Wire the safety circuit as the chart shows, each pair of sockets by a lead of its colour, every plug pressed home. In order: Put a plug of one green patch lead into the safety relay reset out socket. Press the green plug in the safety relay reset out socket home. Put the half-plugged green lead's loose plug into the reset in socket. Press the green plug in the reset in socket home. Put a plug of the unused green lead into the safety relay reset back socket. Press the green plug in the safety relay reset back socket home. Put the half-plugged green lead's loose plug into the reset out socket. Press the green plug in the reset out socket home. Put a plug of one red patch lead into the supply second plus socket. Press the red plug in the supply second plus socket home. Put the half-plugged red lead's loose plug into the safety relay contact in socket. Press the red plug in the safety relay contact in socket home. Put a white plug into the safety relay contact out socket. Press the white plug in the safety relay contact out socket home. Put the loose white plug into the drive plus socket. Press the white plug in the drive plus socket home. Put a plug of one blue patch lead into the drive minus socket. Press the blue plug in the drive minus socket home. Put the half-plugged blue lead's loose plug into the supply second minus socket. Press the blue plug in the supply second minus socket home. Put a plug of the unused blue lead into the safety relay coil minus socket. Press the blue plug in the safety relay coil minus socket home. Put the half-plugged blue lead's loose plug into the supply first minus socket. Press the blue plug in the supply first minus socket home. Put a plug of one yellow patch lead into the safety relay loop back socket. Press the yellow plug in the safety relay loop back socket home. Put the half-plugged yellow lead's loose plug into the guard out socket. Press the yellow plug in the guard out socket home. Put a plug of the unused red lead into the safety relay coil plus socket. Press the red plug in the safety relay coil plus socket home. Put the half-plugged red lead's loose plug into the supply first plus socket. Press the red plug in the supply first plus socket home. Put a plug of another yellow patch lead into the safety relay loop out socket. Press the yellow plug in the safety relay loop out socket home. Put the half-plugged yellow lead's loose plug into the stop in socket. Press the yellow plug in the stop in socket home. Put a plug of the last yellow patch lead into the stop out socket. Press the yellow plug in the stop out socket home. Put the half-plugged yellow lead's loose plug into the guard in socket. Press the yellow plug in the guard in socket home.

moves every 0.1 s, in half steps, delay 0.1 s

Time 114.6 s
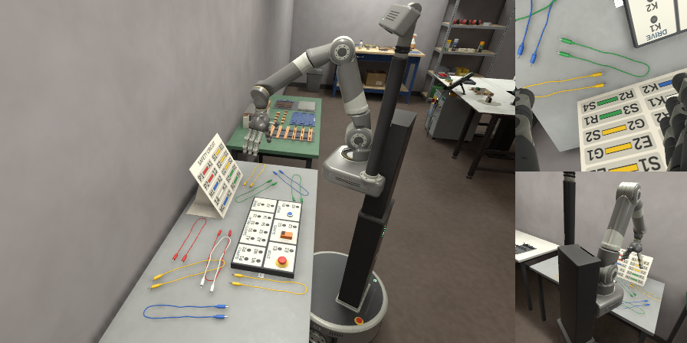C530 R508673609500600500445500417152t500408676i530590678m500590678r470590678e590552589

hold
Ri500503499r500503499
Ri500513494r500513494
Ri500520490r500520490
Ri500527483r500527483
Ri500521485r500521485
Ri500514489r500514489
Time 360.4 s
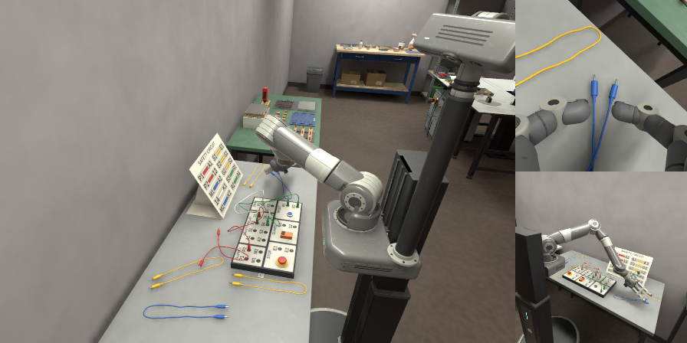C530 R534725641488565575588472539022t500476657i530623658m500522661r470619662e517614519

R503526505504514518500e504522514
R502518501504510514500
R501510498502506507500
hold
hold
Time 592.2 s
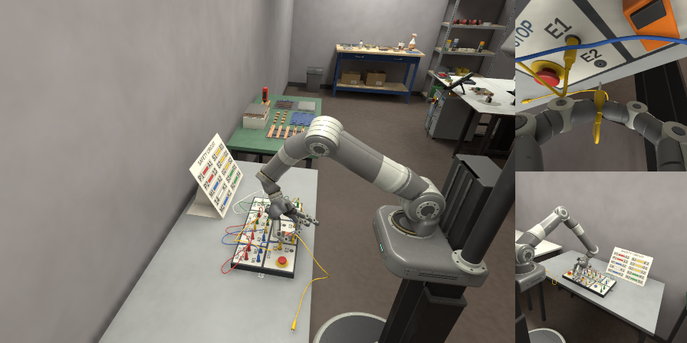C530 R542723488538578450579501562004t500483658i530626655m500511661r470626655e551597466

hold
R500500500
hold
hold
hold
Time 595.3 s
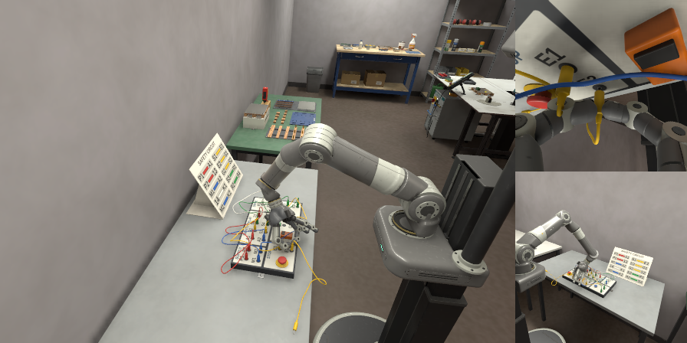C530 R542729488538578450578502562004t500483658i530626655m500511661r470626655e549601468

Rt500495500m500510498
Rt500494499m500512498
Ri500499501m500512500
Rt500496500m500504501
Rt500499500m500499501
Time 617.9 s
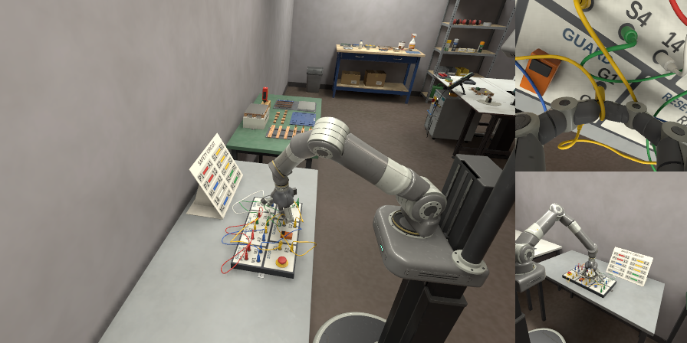C530 R537725528514599504468500595000t500487658i530619662m500510660r470619662e554591456

R501526498r500494504
R501532498500500500500i500494504
R500532500
R500532500m500464471r500503498
R500532500i500497502m500464472
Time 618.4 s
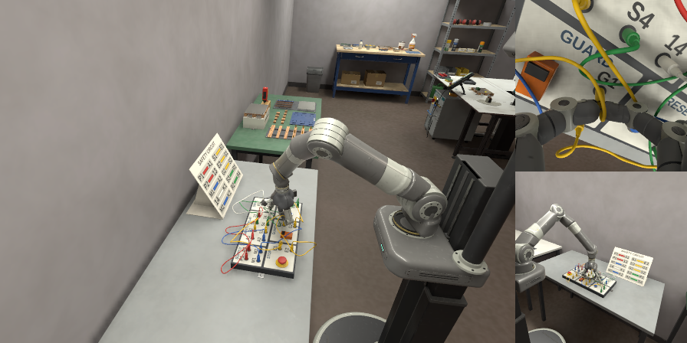C530 R537728528512599505468499595001t500486657i530608670m500510660r470604672e553592458

hold
hold
hold
hold
R500516500t500521487i500502499m500468476r500505496
R500504500500498500500t500510494i500509494m500483489r500510493
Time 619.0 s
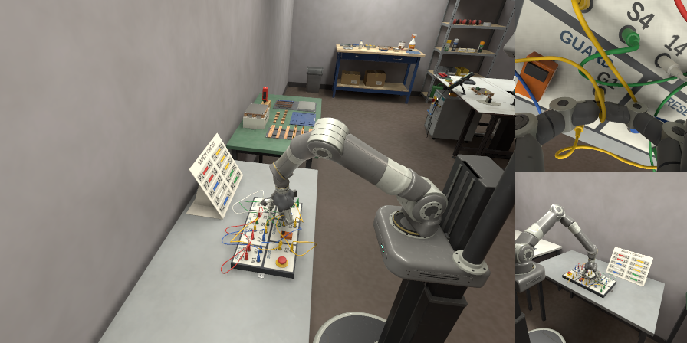C530 R537728528512599505468499595001t500486657i530605672m500510659r470604673e553592458

R501502498t500496500i500513490m500504498r500517487
R501498498500500500500t500490502i500510492m500512501r500516488
R500472500t500489502i500507495m500514501
R496440501t500492501m500510502
R488422492499496504500t500497500m500503501
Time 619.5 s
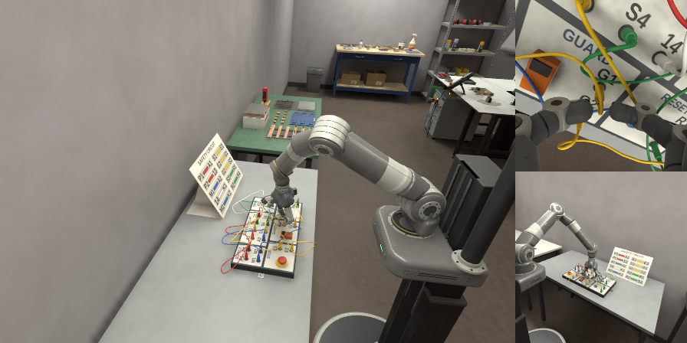C530 R537723528512599505468499595020t500478658i530616664m500521660r470617664e555590457

R477414486497494508500i500507494r500505496e539448479
R468414481495494509500i500506494m500499500r500505496e541452480
R465418480495492509500r500505496
R466422482496492507500r500504496
R467430480496494507500r500503497
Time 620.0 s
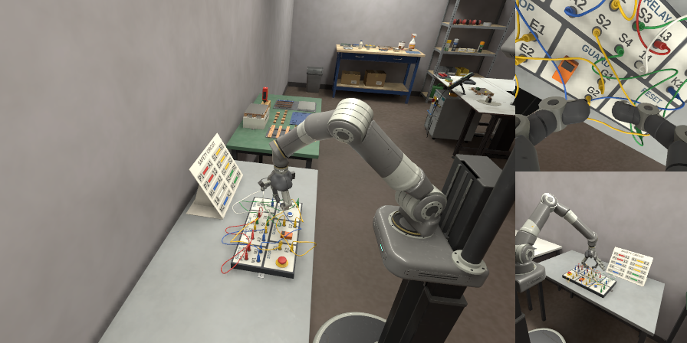C530 R529700523504600503462499592023t500476658i530623658m500522660r470622660e566576452

R472448484496494505500r500504496
R479466489497496503500
R487484494
hold
hold
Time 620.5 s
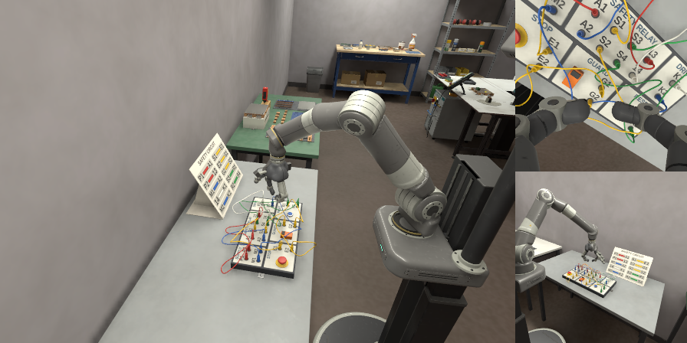C530 R524689520500600500459500591023t500476658i530624657m500522660r470621660e572570450

hold
hold
hold
hold
hold
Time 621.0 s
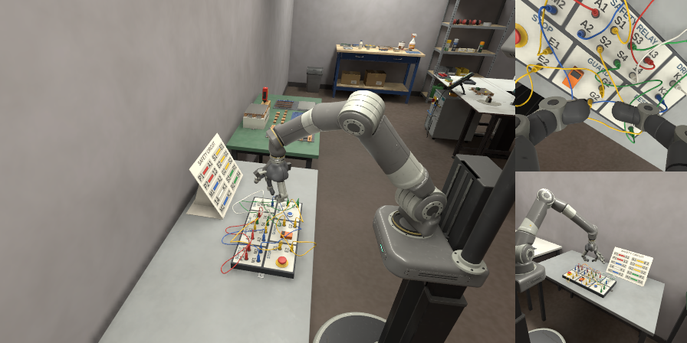C530 R524689520500600500459500591023t500476658i530624657m500522660r470621660e572570450

hold
hold
hold
hold
hold
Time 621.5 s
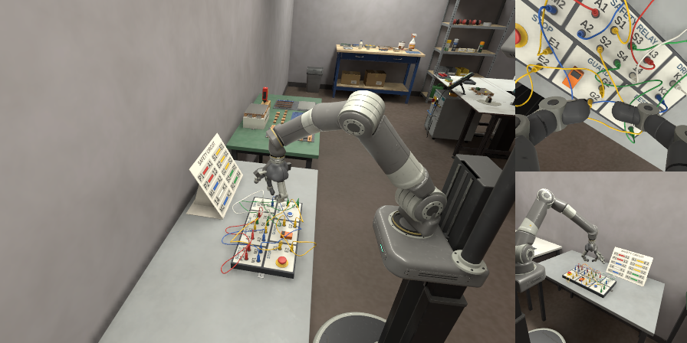C530 R524689520500600500459500591023t500476658i530624657m500522660r470621660e572570450

done
